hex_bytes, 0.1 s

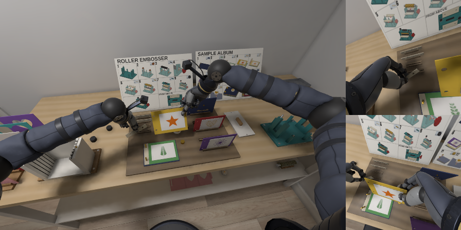R 43 412 419, -43 80 -42, -7 44 90, 0, tips 15 39 124, 23 53 125, 5 53 125, -10 43 56, -22 42 51. L -172 503 399, 24 97 -8, 43 -18 -88, 0, tips 15 -42 124, 24 -54 125, 6 -53 125, -10 -40 60, -21 -40 54. Base. Head -10 46. Camera 575, 0 72 70, 100 0 0

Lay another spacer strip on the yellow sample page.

8027EA88D9227E58E8FFF80080080080080080080080080080080080080080080075C8A17CE7418A16F4FE6800800800800800800800800800800800800800800800800800800800800
